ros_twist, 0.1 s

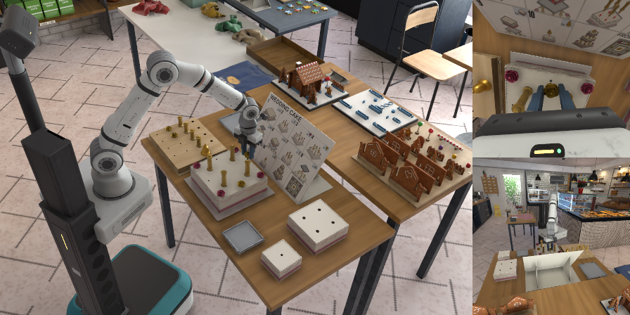R 468 -360 144, 0 -1 -100, -14 -99 1, 29. Base. Camera -712 -1073 1330, 63 41 -66, 55 -84 1

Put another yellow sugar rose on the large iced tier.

twist: {linear: {x: -0.001, y: 0.003, z: -0.075}, angular: {x: 0.00, y: 0.00, z: 0.00}}
gripper: {position: 0.022}
cmd_vel: {linear: {x: 0.000, y: 0.000}, angular: {z: 0.00}}
